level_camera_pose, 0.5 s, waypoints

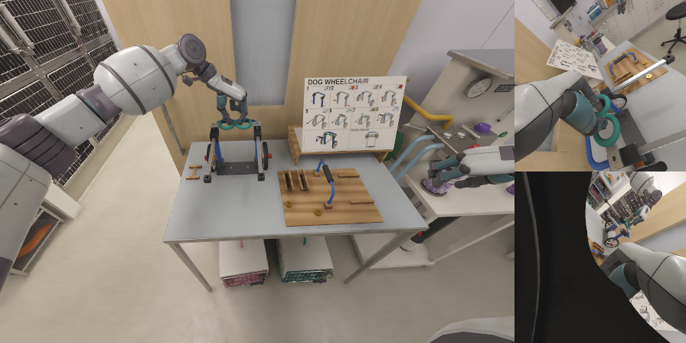R 523 396 332, 10 94 32, -96 0 29, 33, tips 21 31 153, 34 84 155, 9 84 154. L -85 394 633, 0 100 3, -100 0 -8, 7, tips 21 -40 152, 24 -78 154, 9 -56 78. Head -3 47. Camera 1536, 0 73 68, 100 0 0
R631599333510594532404500529033t500500500i500500500m500500500 L479599408500600503400500492007t500500500i500500500m500500500 E500500

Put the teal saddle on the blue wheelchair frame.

Rt501500500 L479601408500600503400500492000t502486497i502513496
